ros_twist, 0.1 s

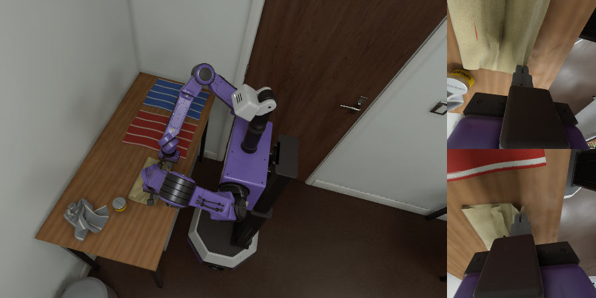R 396 -15 166, 0 0 -100, -100 2 0, 2. L 405 164 167, -1 0 -100, -100 2 1, 2. Base. Camera 153 651 1365, 0 -58 -82, -97 -19 14

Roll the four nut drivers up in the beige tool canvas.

right_twist: {linear: {x: 0.053, y: -0.004, z: 0.077}, angular: {x: 0.00, y: 0.00, z: 0.00}}
right_gripper: {position: 0.004}
left_twist: {linear: {x: 0.056, y: 0.001, z: 0.066}, angular: {x: -0.07, y: 0.09, z: -0.05}}
left_gripper: {position: 0.003}
cmd_vel: {linear: {x: 0.000, y: 0.000}, angular: {z: 0.00}}
